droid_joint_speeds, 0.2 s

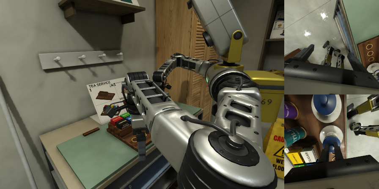R joints 103 39 -108 121 -86 76 11, 354 -122 131, 0 0 -100, -94 35 0, 16. L joints 84 78 -73 130 96 -99 79, 321 294 198, 0 0 -100, 44 -90 0, 110. Torso joints 455. Base. Camera 169 664 501, 33 -89 -31, -94 -33 -4

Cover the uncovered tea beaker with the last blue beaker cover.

[-0.13, -0.01, -0.08, -0.03, -0.16, -0.09, 0.01, 0.90, 0.00, 0.00, 0.00, 0.00, 0.00, 0.00, 0.00, 0.00, 0.000, 0.000, 0.000, 0.00]
